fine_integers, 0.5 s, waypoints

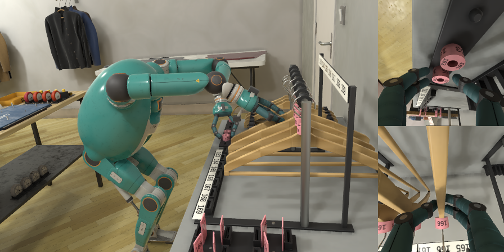R 734 -416 192, 84 7 -54, -7 100 2, 6, tips 0 -12 145, 12 11 146, -12 11 146. L 492 -71 -1, 17 -52 -84, 95 31 0, 42, tips 0 30 145, 12 -29 147, -12 -29 146. Base. Camera 752 -1447 547, -28 90 -33, 96 26 -10
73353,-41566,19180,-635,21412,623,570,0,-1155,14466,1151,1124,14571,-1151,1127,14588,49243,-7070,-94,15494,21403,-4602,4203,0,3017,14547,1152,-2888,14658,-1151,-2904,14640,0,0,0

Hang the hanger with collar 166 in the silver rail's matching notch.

73315,-41600,19115,-634,21413,616,1090,0,-1519,14528,1152,1418,14598,-1151,1432,14622,49245,-7064,-52,15483,21401,-4620,2538,0,2102,14551,1152,-2058,14656,-1151,-1967,14647,-8,-26,-3
